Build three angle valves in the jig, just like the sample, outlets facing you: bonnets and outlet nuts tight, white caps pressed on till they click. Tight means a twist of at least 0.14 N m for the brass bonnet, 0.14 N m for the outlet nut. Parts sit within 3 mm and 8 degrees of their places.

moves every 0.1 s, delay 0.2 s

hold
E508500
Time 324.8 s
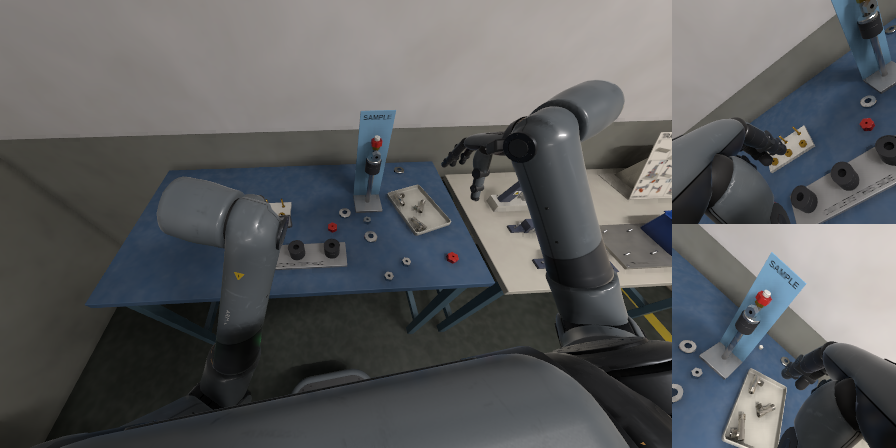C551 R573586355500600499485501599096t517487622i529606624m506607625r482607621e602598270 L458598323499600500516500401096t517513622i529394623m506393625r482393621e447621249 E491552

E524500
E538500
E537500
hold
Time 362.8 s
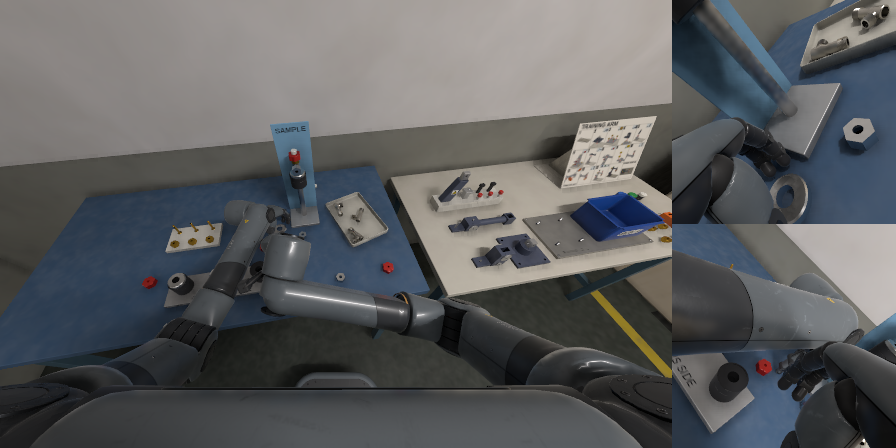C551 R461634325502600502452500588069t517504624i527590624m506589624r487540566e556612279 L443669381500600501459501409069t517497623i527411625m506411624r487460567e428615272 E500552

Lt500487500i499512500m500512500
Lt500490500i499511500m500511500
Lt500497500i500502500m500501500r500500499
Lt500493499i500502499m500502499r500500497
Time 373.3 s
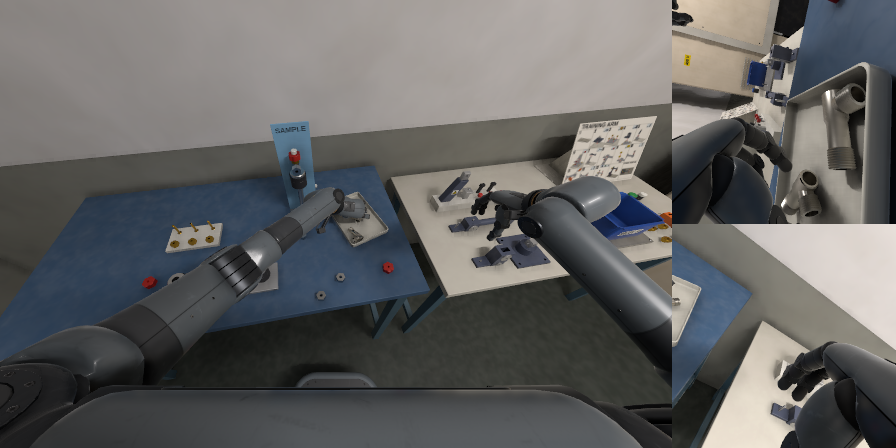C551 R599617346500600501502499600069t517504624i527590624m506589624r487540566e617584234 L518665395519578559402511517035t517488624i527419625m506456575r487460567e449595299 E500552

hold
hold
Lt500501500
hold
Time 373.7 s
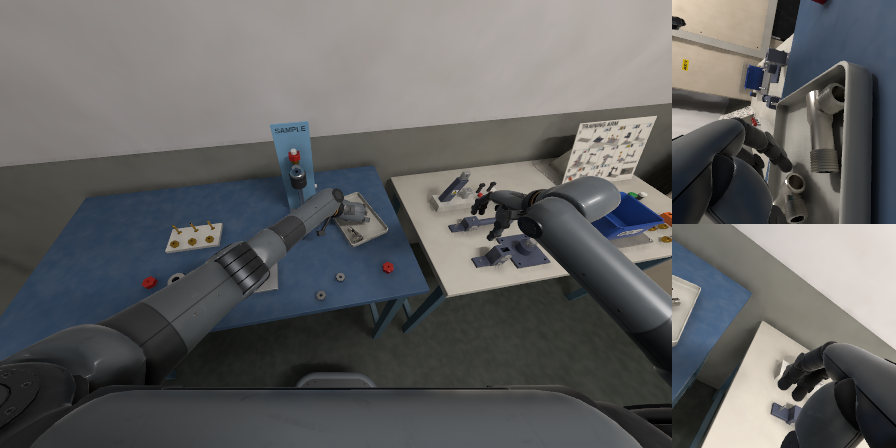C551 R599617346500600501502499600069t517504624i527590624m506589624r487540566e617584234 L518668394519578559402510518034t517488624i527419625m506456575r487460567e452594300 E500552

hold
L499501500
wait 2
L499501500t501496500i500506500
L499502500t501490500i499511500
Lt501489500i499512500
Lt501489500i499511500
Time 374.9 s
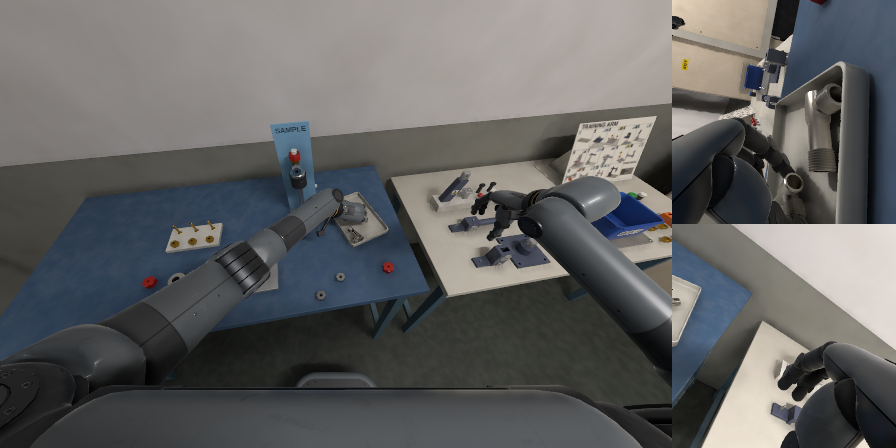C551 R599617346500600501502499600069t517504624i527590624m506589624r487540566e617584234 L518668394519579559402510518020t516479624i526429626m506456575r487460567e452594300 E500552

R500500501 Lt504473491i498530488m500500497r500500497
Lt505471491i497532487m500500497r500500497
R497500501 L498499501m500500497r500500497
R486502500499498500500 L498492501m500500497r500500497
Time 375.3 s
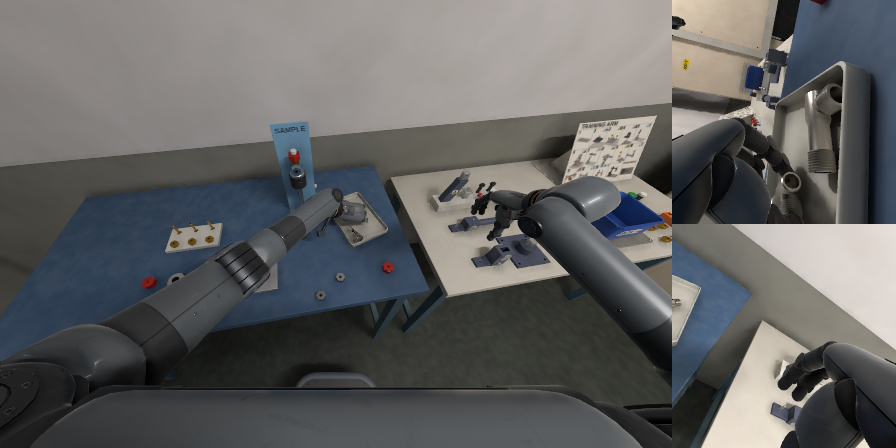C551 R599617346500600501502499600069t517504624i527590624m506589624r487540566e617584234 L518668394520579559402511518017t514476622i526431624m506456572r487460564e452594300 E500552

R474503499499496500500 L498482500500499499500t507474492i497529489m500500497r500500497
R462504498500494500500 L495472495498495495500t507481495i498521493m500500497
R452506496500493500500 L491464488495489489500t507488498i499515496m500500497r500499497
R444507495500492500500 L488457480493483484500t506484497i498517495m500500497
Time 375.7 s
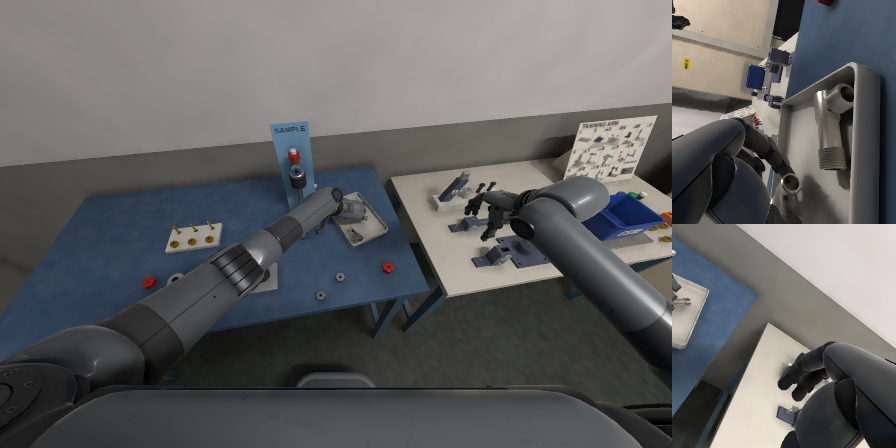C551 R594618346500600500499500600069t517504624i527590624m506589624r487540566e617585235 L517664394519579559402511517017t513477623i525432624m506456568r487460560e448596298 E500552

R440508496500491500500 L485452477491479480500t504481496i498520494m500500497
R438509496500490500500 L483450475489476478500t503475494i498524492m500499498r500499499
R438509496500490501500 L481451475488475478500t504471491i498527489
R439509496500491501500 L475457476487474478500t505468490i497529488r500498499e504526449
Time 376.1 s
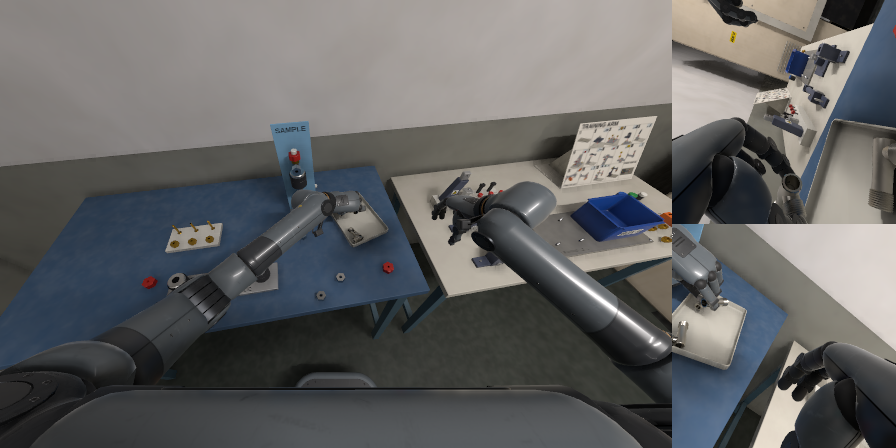C551 R571622345501600499487501599069t517504624i527590624m506589624r487540566e615589242 L512646387523580555406533492019t516479623i525432625m506456564r487459557e431607286 E500552

R438508497501491501500 L468464475485474478500t506469490e499519453
R437508497500490500500 L460473474483475477500i498528489e497515454
R437509496500490500500 L454481474481476477500t507471492e498511455
R438509496500490501500 L449492475480478478500t507473492i498527489e491506459
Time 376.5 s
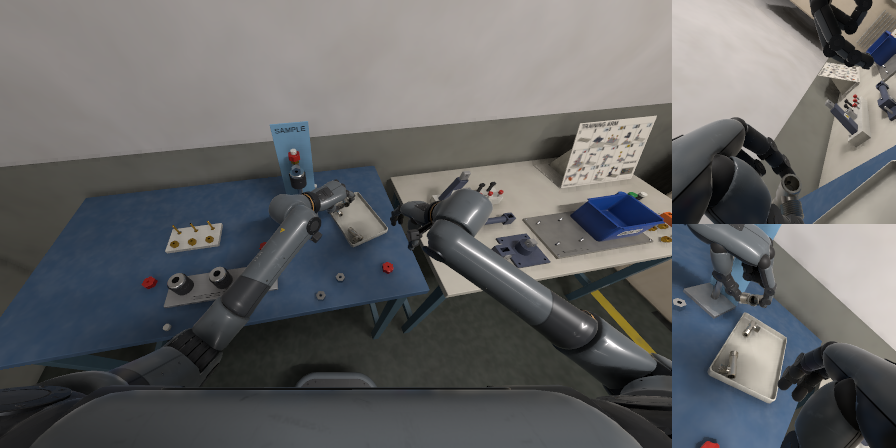C551 R543626344501600500473500596069t517504624i527590624m506589624r487540566e607597253 L501628375530582549431554451018t514478623i525433625m506455563r486457556e429619264 E500552

R438509496500490501500 L447500476479480480500t507474493i498526490e490503462
R439509497500491500500 L446507477479482482500t506476493i498523491
R440508497500491500500 L445512479479484483500t505477494i498522492
R446507497500492501500 L444516479478485483500t505478495i498521493
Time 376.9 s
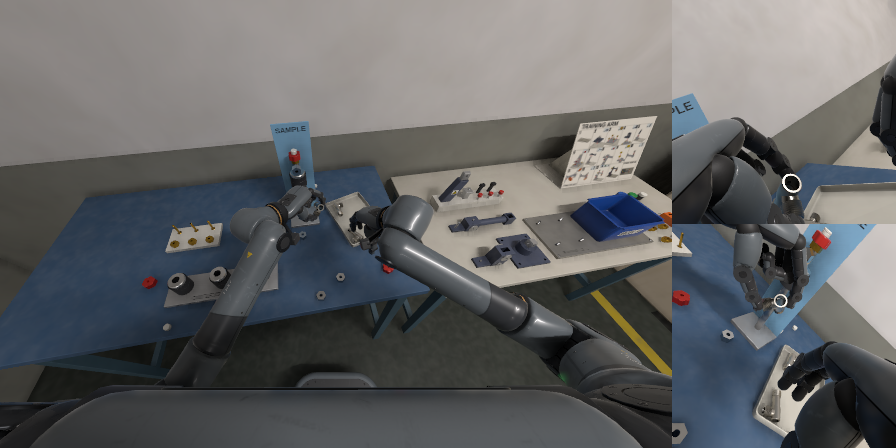C551 R516630343502600499458501591069t517504624i527590624m506589624r487540566e595604267 L481623363543583536472550418018t515479623i525433625m506455563r486457556e427622246 E500552

R454506497501493501500 L444518479478486484500t505477494i498522492
R465505497501494501500 L445519479477487485500t505476494i498523492
R476503498500496501500 L446518478476488486500
R489502499 L448515475474488486500t505474493i498524491
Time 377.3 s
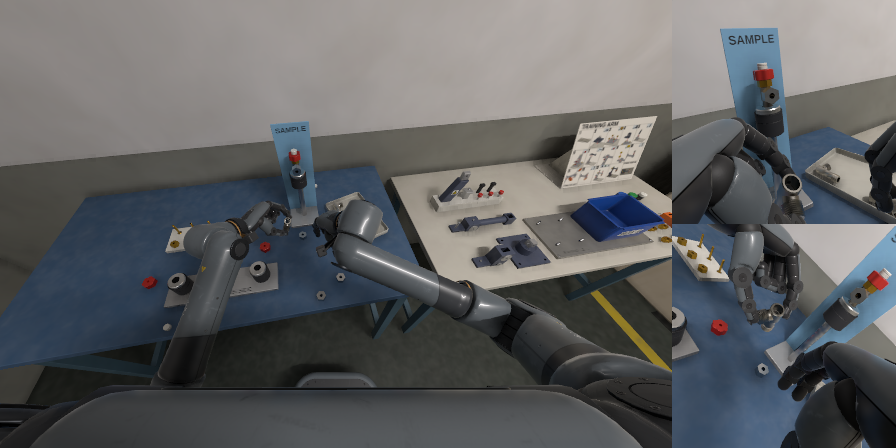C551 R492634342502600500448501585069t517504624i527590624m506589624r487540566e580607277 L457629353557579521503524403019t515479623i525433625m506455563r486457556e424621233 E500552

R497500500 L454512473473488486500i498525491
L473506472474491488500
L493502474478495490500
L501508484487498494500
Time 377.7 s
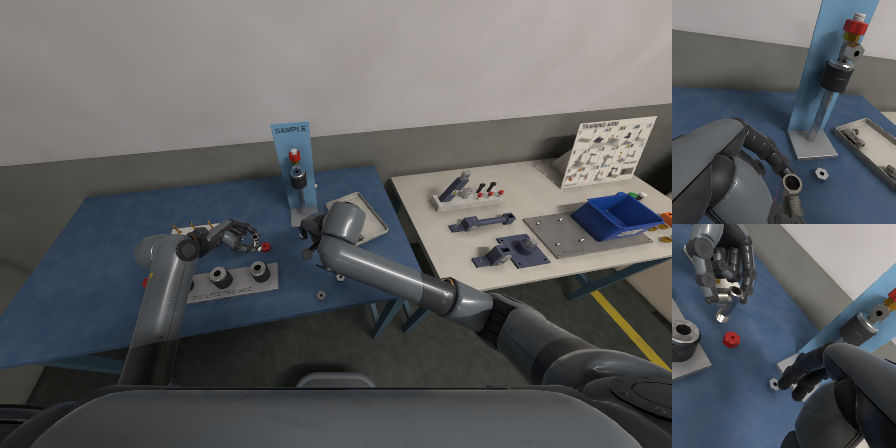C551 R485635342502600500445501583069t517504624i527590624m506589624r487540566e575608279 L435636342572570505522483404019t515479623i525433625m506455563r486457556e418619229 E500552

L502516494
L501512499
L500504500
Lt506475493i498524491
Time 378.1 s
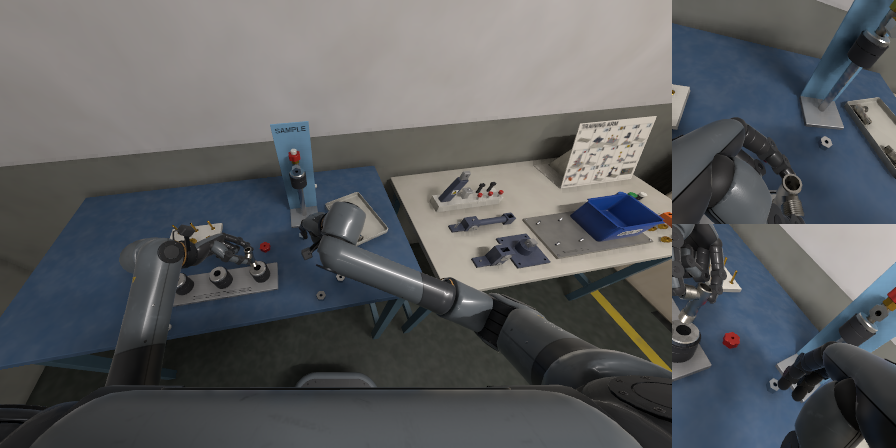C551 R485635342501600500445501583069t517504624i527590624m506589624r487540566e575608279 L433639335578562495524462411018t515479623i525433625m506455563r486457556e416618227 E500552

hold
hold
hold
hold
L501499500
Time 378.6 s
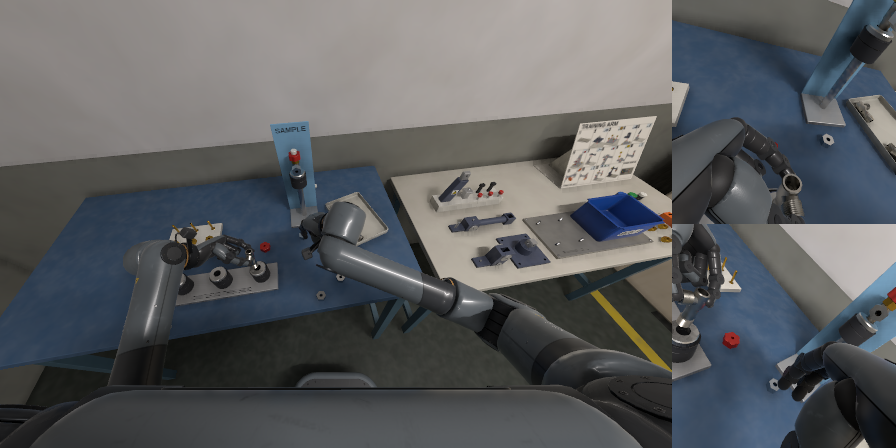C551 R485635342501600500445501583069t517504624i527590624m506589624r487540566e575608279 L433640334578562494524462411019t515479623i525432625m506455563r486457556e417618227 E500552

hold
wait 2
L502504500500498502500
L504507500501497503500e509503496
L503506500
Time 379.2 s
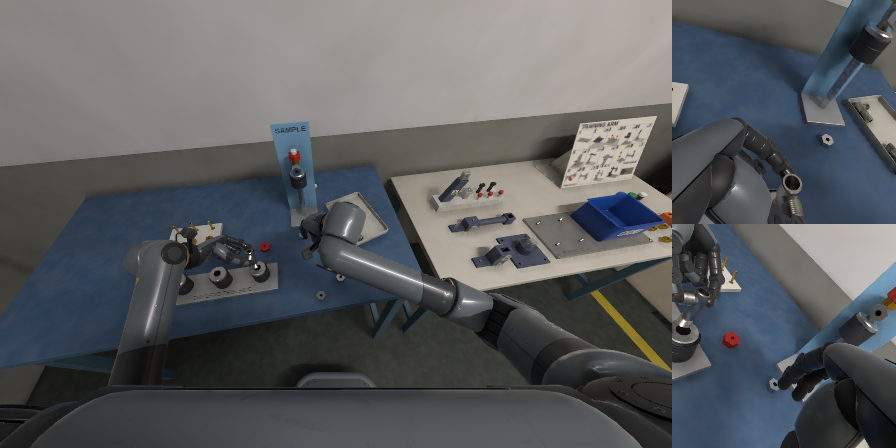C551 R485635342501600500445501583069t517504624i527590624m506589624r487540566e575608279 L434640334578563495525462411019t515479623i525432625m506455563r486457556e417618227 E500552

L501505500
L500505500
L500504501
L500502500503500501500
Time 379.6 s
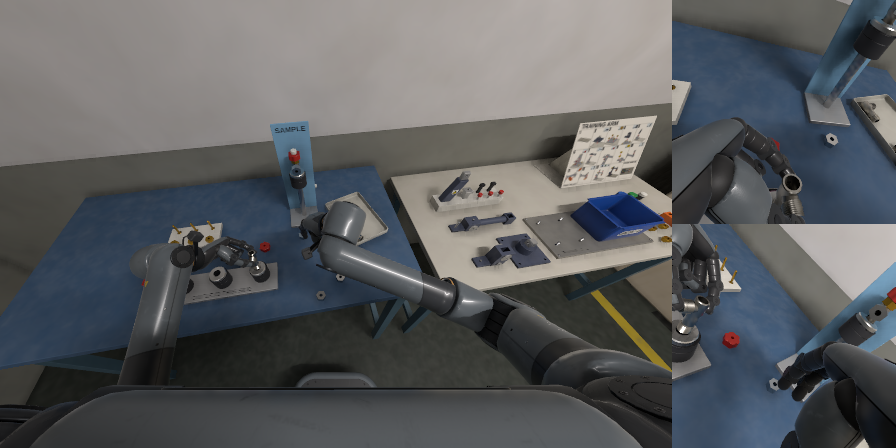C551 R485634342501600500445501583069t517504624i527590624m506589624r487540566e575608279 L434643335576564497527463411019t515479623i525432625m506455563r486457556e419619226 E500552

L501501498505500502500
L501502496507500501500
L501501495508500501500
hold
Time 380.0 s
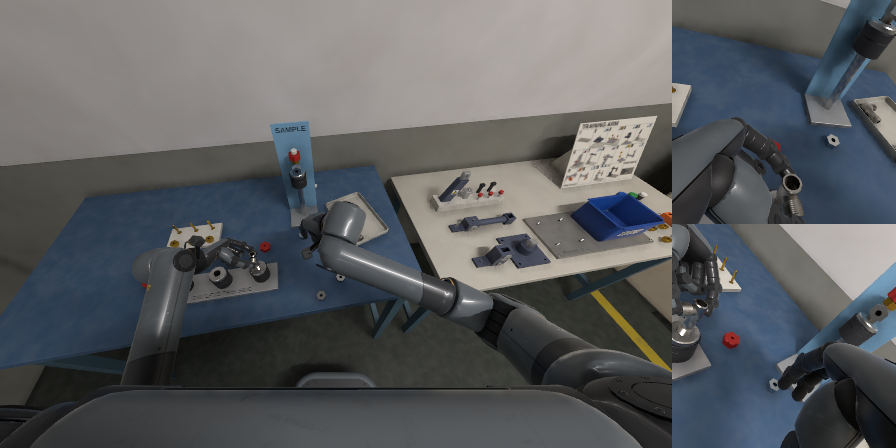C551 R485634342501600500445501583069t517504624i527590624m506589624r487540566e575608279 L435644334575566500528468409019t515479623i525432625m506455563r486457556e420619224 E500552

hold
hold
L501502500502499502500
L501503499503499503500
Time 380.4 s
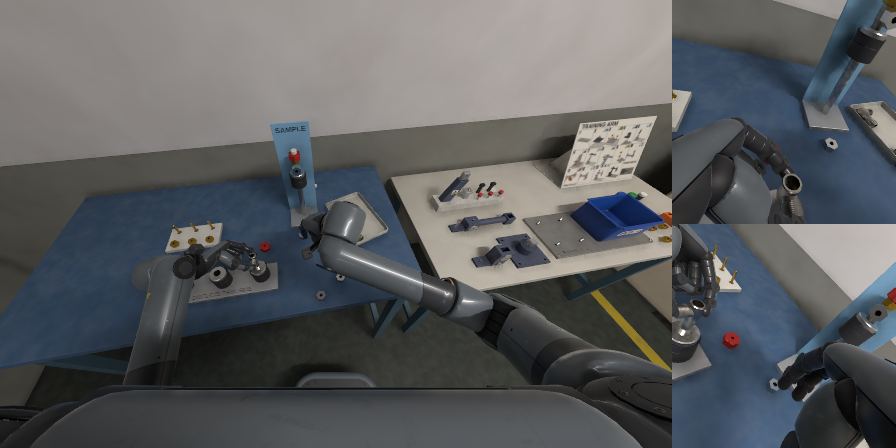C551 R485634342501600500445501583069t517504624i527590624m506589624r487540566e575608279 L435645334575566504528474408019t515479623i525432625m506455563r486457556e422619221 E500552

L500502498502499502500
L500502500
L500503500502500500500
L500503499503500501500
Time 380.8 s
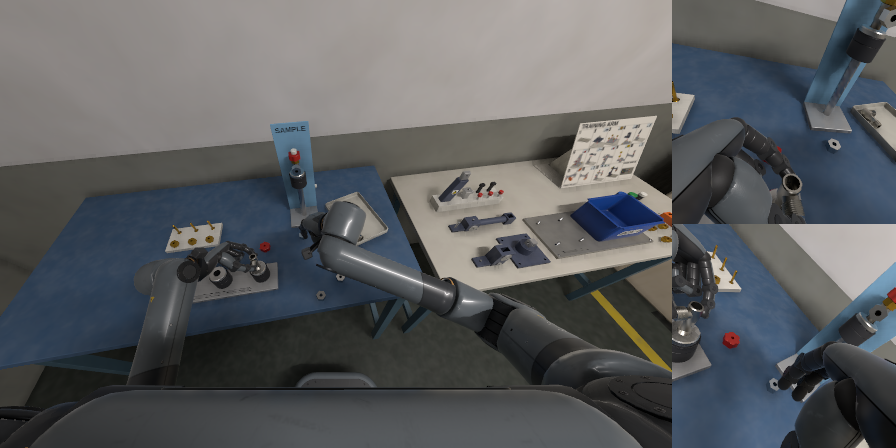C551 R485634342501600500445501583069t517504624i527590624m506589624r487540566e575608279 L435646333573568507530477407019t516479623i525432625m506455563r486457556e423618219 E500552

L500503497504500501500
L500503497505500501500
L500502498t505474493
hold
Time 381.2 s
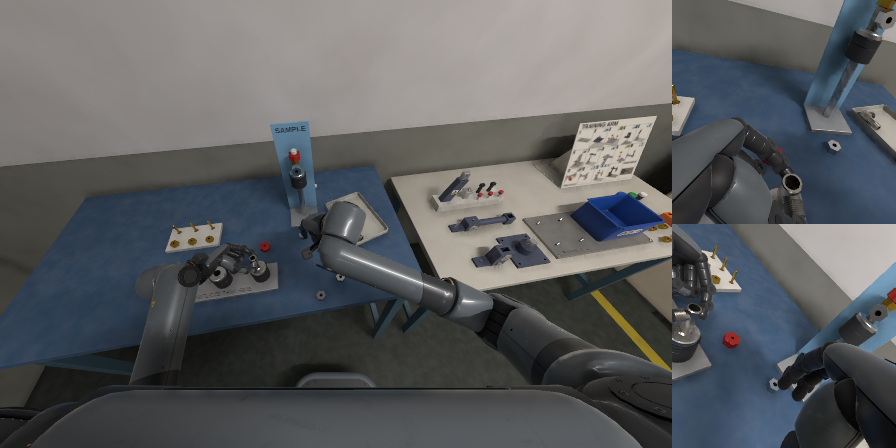C551 R485634342501600500445501583069t517504624i527590624m506589624r487540566e575608279 L435647333572569510530482406019t516479623i525433625m506455563r486457556e424618217 E500552

L500500500501500500500
hold
hold
L500503500500502501500
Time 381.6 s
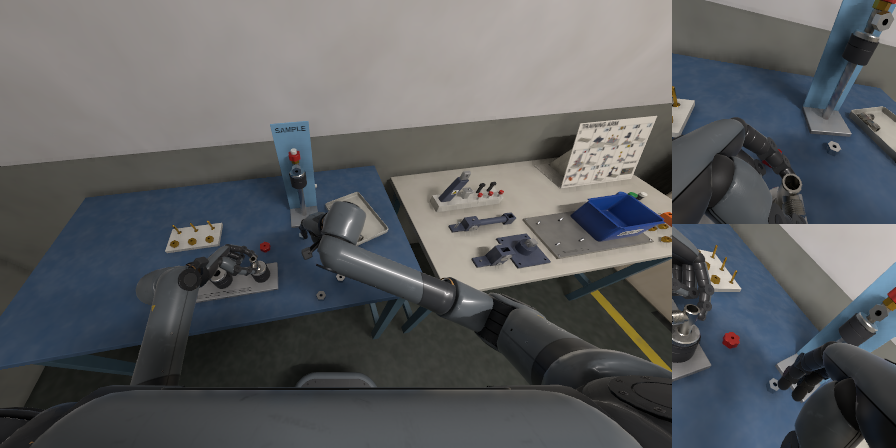C551 R485634342501600500445501583069t517504624i527590624m506589624r487540566e575608279 L435647332572569512530484406019t516479623i525433625m506455563r486457556e425618215 E500552

L500506500501504501500
L500506500501504501500
L500505499501503502500
L500502499500502501500
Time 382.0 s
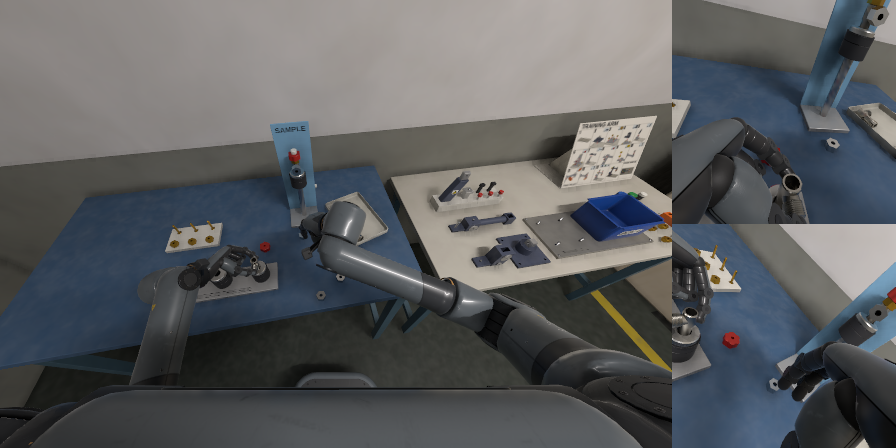C551 R485634342501600500445501583069t517504624i527590624m506589624r487540566e575608279 L435649332572569510527485405019t516479623i525433625m506455563r486457556e424618216 E500552

hold
L500500500
hold
R502500500 Lt504480496i499519494
R512498501500502500500 Lt501493499i499507498
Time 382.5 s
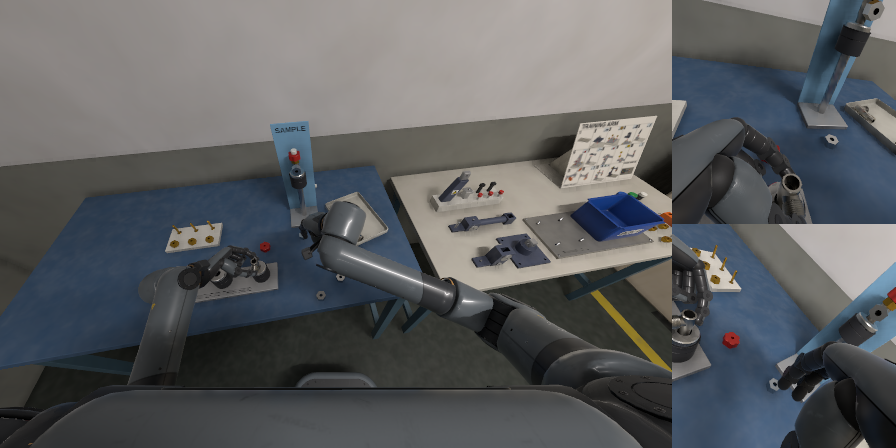C551 R485634342501600500445501583069t517504624i527590624m506589624r487540566e575608279 L435650332571570508525486404019t516479623i525432625m506455563r486457556e423617216 E500552

R525496502500504500500 Lt500501500i500499500
R538495502500505500500 Lt500501500
R548494502500507500500 L499499499t500501500i500498500
R556492503500508500500 L494494499t500502500i500498500
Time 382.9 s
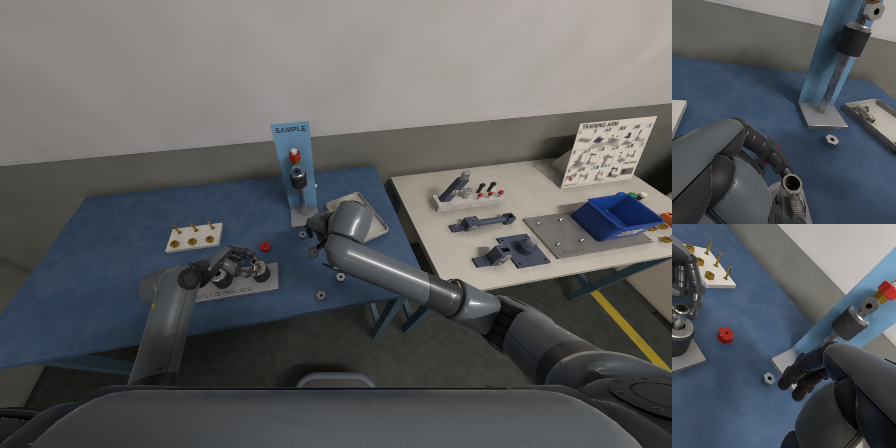C551 R491634342501600500447501585069t517504624i527590624m506589624r487540566e579608277 L435650332571570508525486404021t516480624i525432625m506455563r486457556e423617216 E500552

R560491504500509499500e537487476 L491488499t501505500i501494500m500500502r500501502
R561491504500510499500e536484475 L498483501502501502500t501510500i501488500m500501506r500502506
R562491504500510499500 L512480503503502504500t501507500i501490500m500500506r500503506
R563491504500509500500 L534481507504503505500t501503500m500500506r500502507
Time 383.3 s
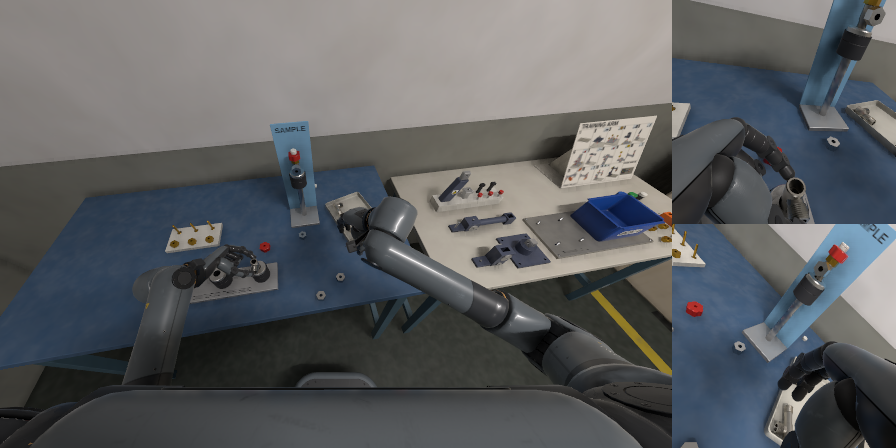C551 R514630343501600500458500591069t517504624i527590624m506589624r487540566e594604267 L433648332571570508525486404025t516483624i526428625m506455563r486457556e422617216 E500552

R563491504500509500500 L552484510505503507500i500499500m500500506r500501505
R563491504499510499500 L560485512506503508500r500500504e513506508
R563491504499510499500 L562486513507504509500m500501503e507505512
R561491504500509499500 L561489514508504511500e503505518
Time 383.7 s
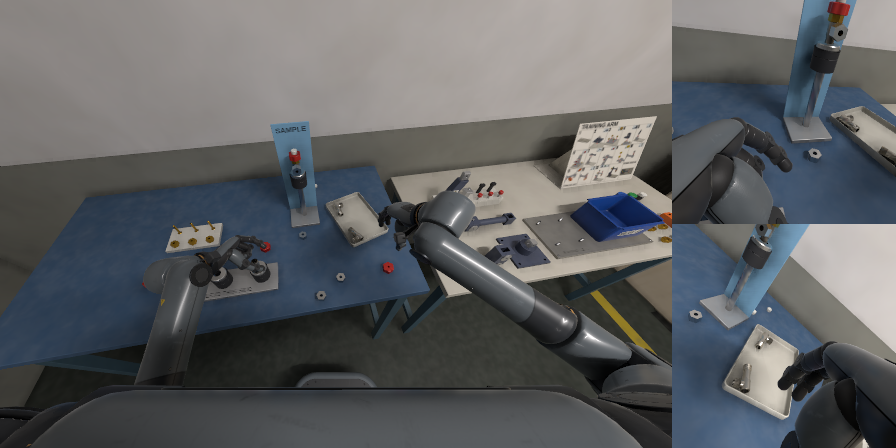C551 R542626344501600500471500596069t517504624i527590624m506589624r487540566e608597254 L446640335566575510522493403036t517489624i527419625m506456571r487460564e426618217 E500552

R561491504500509499500 L561492515508505513500m500500501e508507524
R562491504500510500500 L560496518510506518500e507507533
R561492504500510500500 L559499521512508523500e502505543
R554493504500508499500 L553506523513509529500e502503550
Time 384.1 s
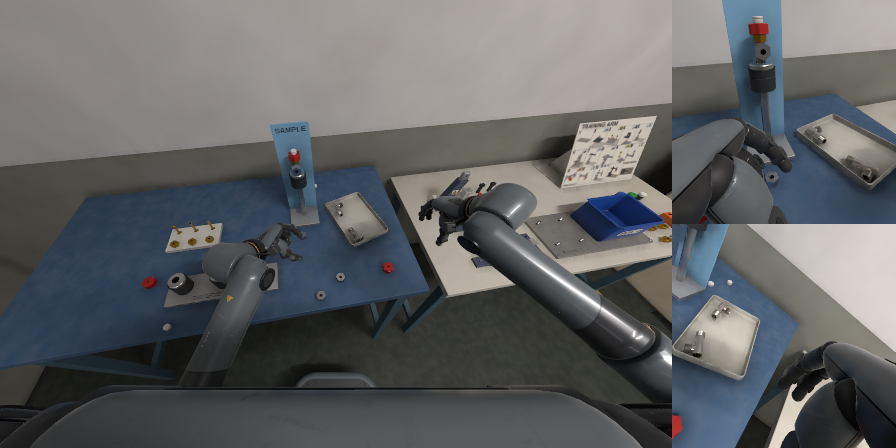C551 R569622346501600500485500599069t517504624i527590624m506589624r487540566e615588243 L472635341553583515515508401035t517489624i527419625m506456574r487460566e429621225 E500552

R545493503500507499500 L547511525513510533500e503499557
R534495502500506499500 L540515527512511536500e505494562
R524496501500504499500 L535518530511512537500e508487566
R513498501 L530521534509513537500e512481566
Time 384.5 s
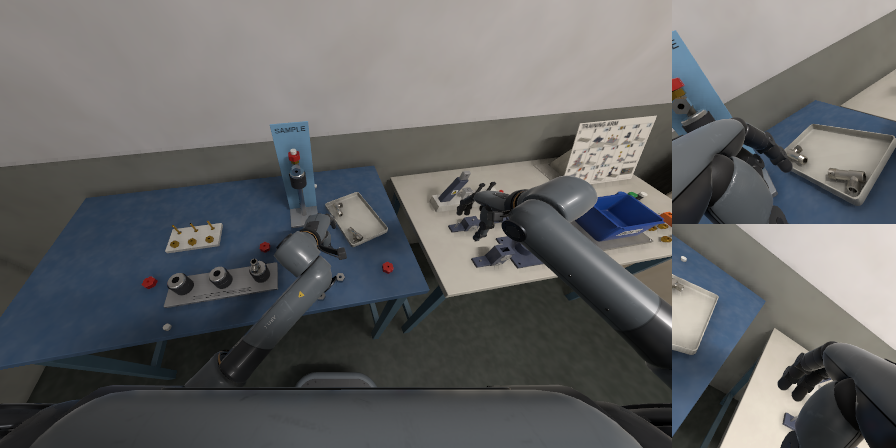C551 R593618347500600500498500600069t517504624i527590624m506589624r487540566e618583236 L495638351517595527494528404035t517489624i527419625m506456575r487460566e430622247 E500552

L523522538506513535500e515473565
L513521540502512528500e515473553
L504518537500511521500
L500518524499507512500
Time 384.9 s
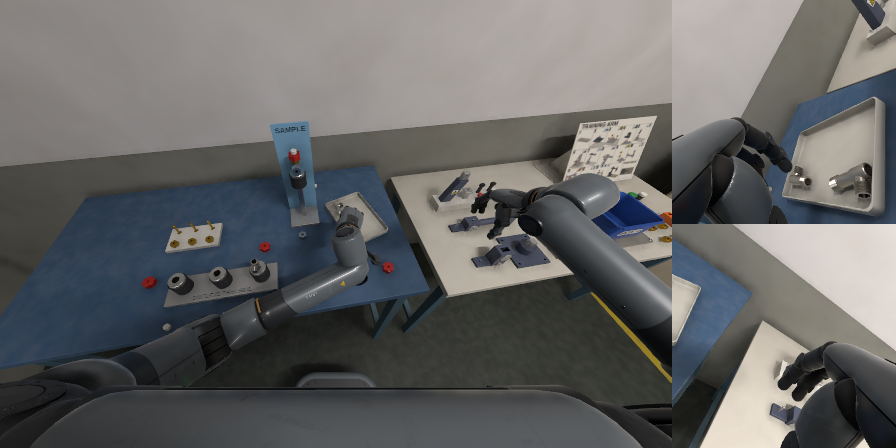C551 R600617347501600500501500600069t517504624i527590624m506589624r487540566e618582235 L507646366471586541460528413035t517489624i527419625m506456575r487460566e436614276 E500552

L500517511499504505500
L500511503
hold
L500501499499500499500
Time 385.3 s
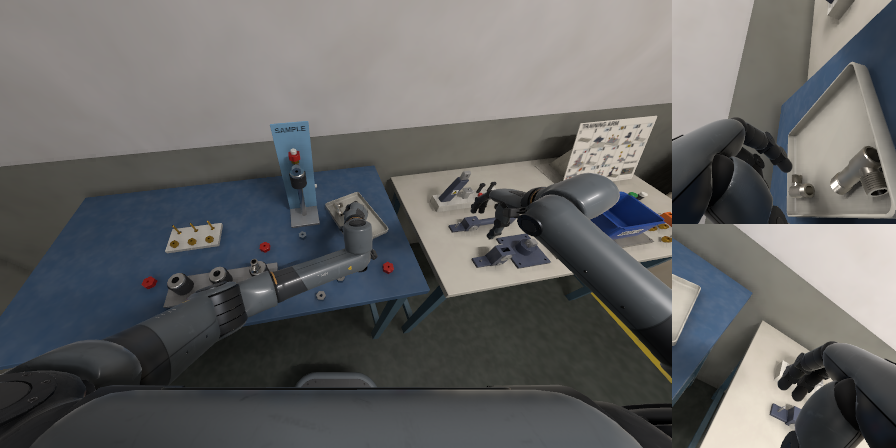C551 R600617347501600500501500600069t517504624i527590624m506589624r487540566e618582235 L508654378457578545445517418035t517489624i527419625m506456575r487460566e442608286 E500552

hold
hold
L505503498t500498500i500503500
L511507495500501500500t499492500i499508500
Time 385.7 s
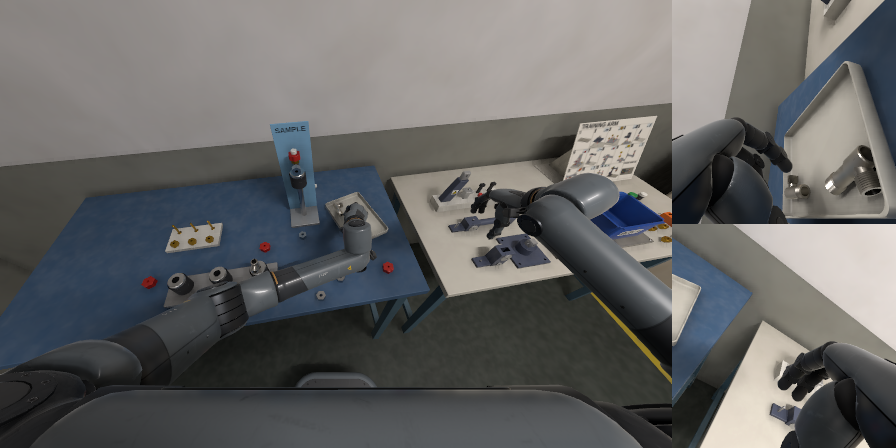C551 R600617347501600500501500600069t517504624i527590624m506589624r487540566e618582235 L508655378457578545445517418035t517489624i527419625m506456575r487460566e442608286 E500552

L515511494t500489500i499512500
L514515494500501499500t500489500i500505500
L509518496500501499500t500497500i499506500
L503520498t500498500i500503500
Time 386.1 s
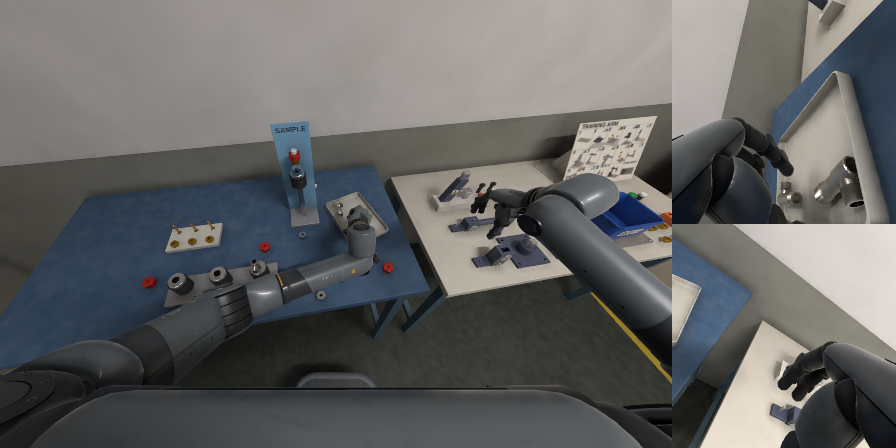C551 R600617347501600500501500600069t517504624i527590624m506589624r487540566e619582235 L512658376458579545444517419026t517483624i526426625m506456575r487460566e446608286 E500552

L500517500i500504499
L500512500t501490498i499510497m500500498r500500498
L500506500t500499500i500501500m500501500r500500501
Lt500494499i499505499m500500499r500500499
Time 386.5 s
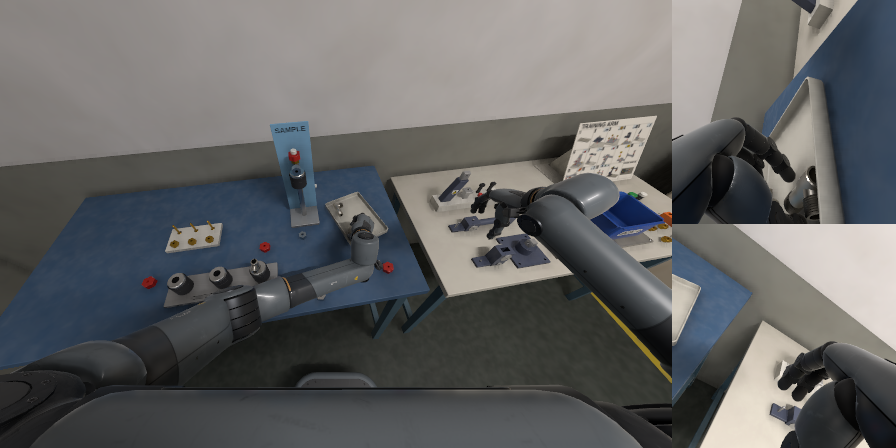C551 R600617347501600500501500600069t517504624i527590624m506589624r487540566e618582235 L515666375458579545444517419018t517478624i525432625m506456575r487460566e449608285 E500552

Lt500503501i501495502m500500501r500500501
Li500496501
L499500500t500504501
hold
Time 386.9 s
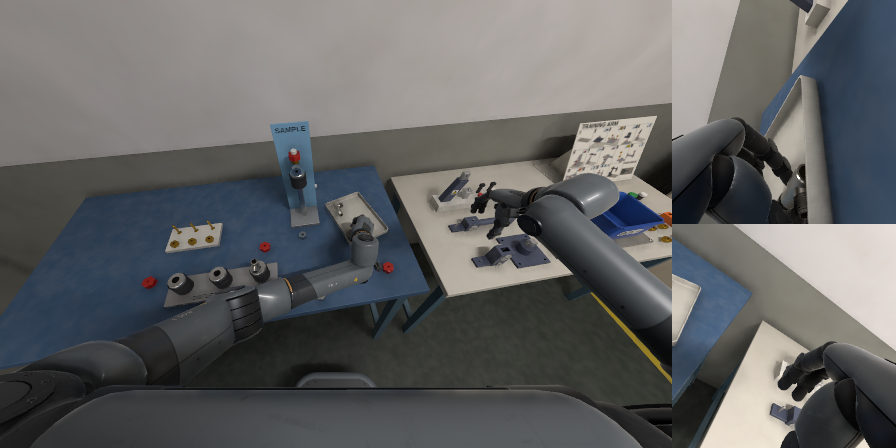C551 R600617347501600500501500600069t517504624i527590624m506589624r487540566e618582235 L515667376459579545444517419011t517473623i525436624m506456574r487460566e450608285 E500552

Lt500495500i499506500
Lt500494500
L500500500i499506500
L500499500t501495500i500505500
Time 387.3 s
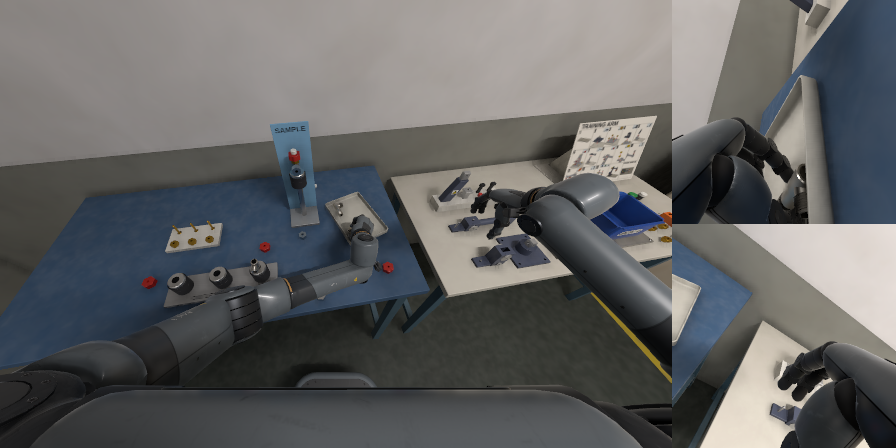C551 R600617347501600500501500600069t517504624i527590624m506589624r487540566e618582235 L514667375459579545444517419012t516474624i525434625m506456575r487460566e450608285 E500552

Lt501499499i500503499
Lt501496499i500506498m500500499r500500499
Lm500500497r500500497
Lt500495499
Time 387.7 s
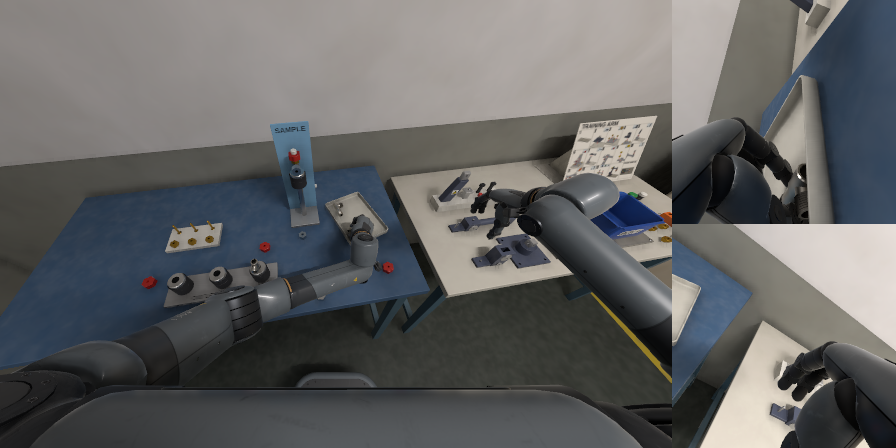C551 R600617347501600500501500600069t517504624i527590624m506589624r487540566e618582235 L514667375459579545444517419006t517469623i525439625m506456575r487460566e450608285 E500552

L500500502m500500497r500500497
L500499507m500500497r500500497
L501499511t501495499i500505499m500500497
L501500515m500500497r500499498
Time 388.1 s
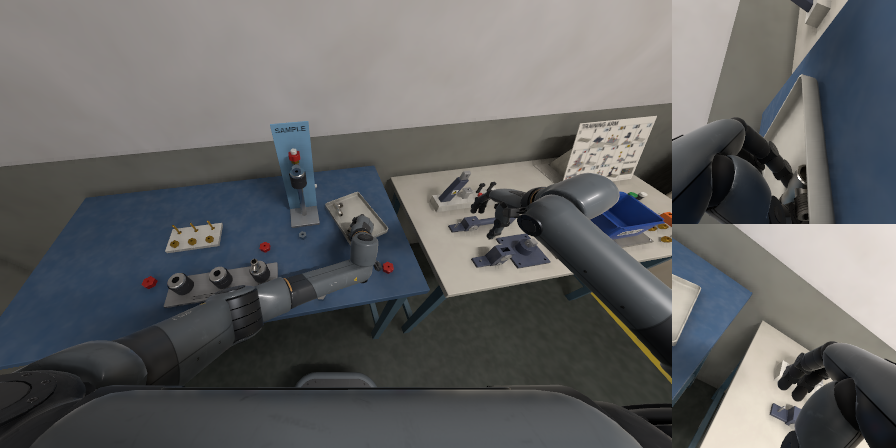C551 R600617347501600500501500600069t517504624i527590624m506589624r487540566e618582235 L514667376459579545444517419004t516469623i525440625m506456571r487460563e450608285 E500552

L501499515t501494499m500500497r500499498
L500500511i499506498r500499498
L500500507t501493498m500500498r500499498
Li499507498
